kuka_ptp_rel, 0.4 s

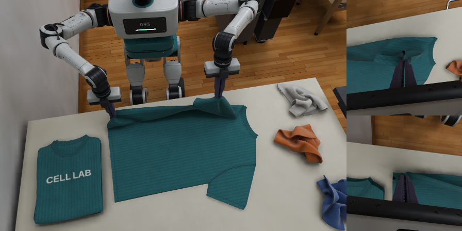R joints 116 28 -109 78 -69 87 -139, 545 -169 888, 6 0 -100, -8 100 -1, 3. L joints 134 48 -117 88 -71 88 -141, 527 308 973, 24 2 -97, -8 100 0, 5. Torso joints 196. Base. Camera 1081 94 1871, -46 1 -89, 6 100 -2

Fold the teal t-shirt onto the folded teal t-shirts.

R: PTP_REL {A1 -0.43, A2 -1.02, A3 0.58, A4 -0.47, A5 0.19, A6 -0.26, A7 -0.36}
R: GRIP(1.2)
L: PTP_REL {A1 1.07, A2 2.13, A3 -0.32, A4 1.76, A5 -0.57, A6 0.61, A7 0.71}
L: GRIP(4.0)
SET_base({forward 2.4, left 0.0, turn_left -0.18})
